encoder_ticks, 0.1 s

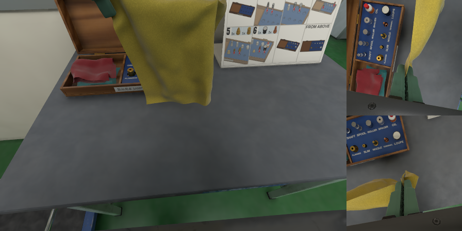R joints 158 21 -82 83 -73 107 65, 525 -92 293, 21 -1 -98, 0 -100 1, 3. L joints 155 29 -83 91 -68 93 -25, 524 83 271, 20 -24 -95, -98 1 -21, 2. Torso joints 262. Base. Head -4 53. Camera 231 -5 354, 60 -4 -80, -7 -100 0
3840,2288,1116,2991,1216,3267,2793,3,3814,2378,1107,3080,1273,3101,1768,2,262,0,0,2048,2003,2652

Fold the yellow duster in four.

3841,2289,1116,2992,1216,3267,2793,5,3814,2378,1107,3081,1272,3100,1768,0,262,0,0,2048,2003,2652
